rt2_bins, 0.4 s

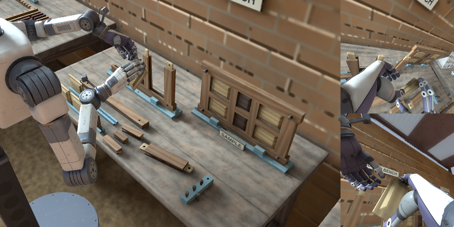R 519 -85 269, 96 3 -29, 28 -37 89, 96, tips 15 -20 118, 21 112 120, 4 111 123, -12 111 120, -28 105 102. L 544 -24 313, -21 -84 -51, -95 5 30, 36, tips 15 -21 124, 21 -72 125, 4 -72 125, -12 -73 121, -28 -75 109. Base. Camera -209 -1052 1098, 52 54 -66, 72 -69 1

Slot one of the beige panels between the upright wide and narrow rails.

0 140 113 138 179 107 120 0 128 128 128 128 128 128 128 128 128 128 128 128 128 128 128 142 110 152 181 116 126 159 128 128 128 128 128 128 128 128 128 128 128 128 128 128 128 128 128 128
